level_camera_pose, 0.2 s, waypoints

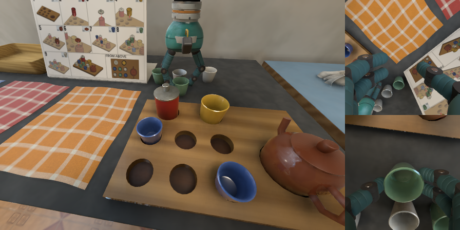R 27 182 321, -1 100 0, -100 -1 -4, 42, tips 0 -30 145, 12 29 146, -12 30 146. L -231 -45 274, 0 100 2, -61 -1 79, 38, tips 0 28 146, 12 -27 147, -12 -27 147. Base. Head 9 46. Camera 1035, 0 72 70, 100 0 0
R507545330499600500400499496042t500500500i500500500m500500500 L442489318500600502439499579038t500500500i500500500m500500500 B500500500 E500500

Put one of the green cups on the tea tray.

R507540330499600500400499496027t500511498i500491498m500492498 L442489319500600502439498579038i500499501 E499499
